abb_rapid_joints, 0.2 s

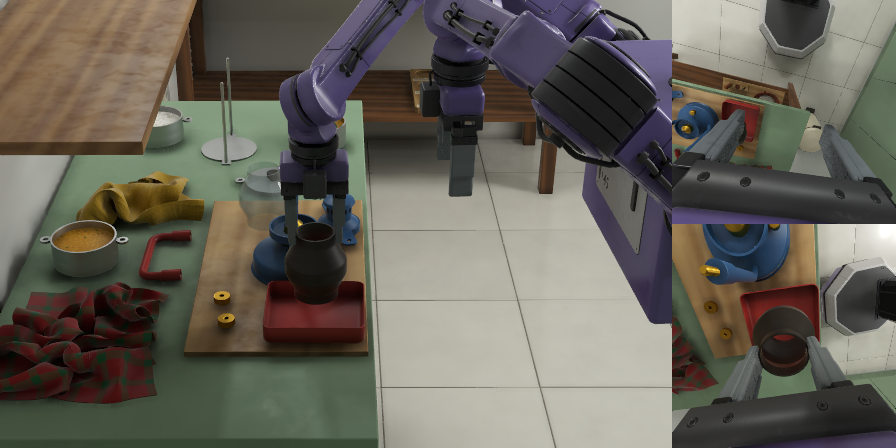R joints 131 25 38 98 -33 -70 -24, 518 -155 165, 0 0 -100, -100 2 0, 56. L joints 135 18 78 108 102 99 -128, 343 -18 332, 0 0 -100, 0 100 0, 94. Torso joints 733. Base. Camera 569 1257 972, -5 -87 -49, -100 6 0
T_ROB_R: MoveAbsJ [130.6,24.6,38.2,97.5,-32.6,-70.4,-24.3], vmax, fine, tool0;
T_ROB_R: g_MoveTo 56.3;
T_ROB_L: MoveAbsJ [135.2,18.3,78.3,107.8,101.7,98.9,-128.3], vmax, fine, tool0;
T_ROB_L: g_MoveTo 94.0;
Set_torso [732.6];
Set_base [0.0,0.0,0.0];

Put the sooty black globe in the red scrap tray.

T_ROB_R: MoveAbsJ [130.2,24.5,38.1,97.5,-32.9,-70.0,-24.3], vmax, fine, tool0;
T_ROB_R: g_MoveTo 51.2;
Set_base [-0.2,0.0,0.0];
